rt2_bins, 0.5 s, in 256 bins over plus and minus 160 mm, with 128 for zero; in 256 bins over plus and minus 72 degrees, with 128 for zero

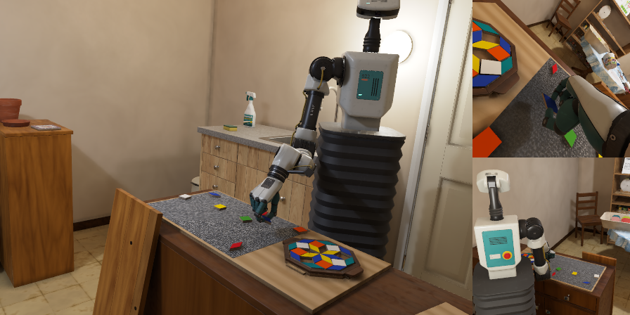R 465 -335 52, -1 -1 -100, 83 -55 0, 10, tips 18 29 107, 18 63 108, 7 45 63, -10 42 56, -22 41 51. Base. Camera 1597 -288 496, -97 -13 -21, -15 99 7

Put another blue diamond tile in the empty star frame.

0 201 205 127 128 127 179 255 128 128 128 128 128 128 128 128 128 128 128 128 128 128 128 128 128 128
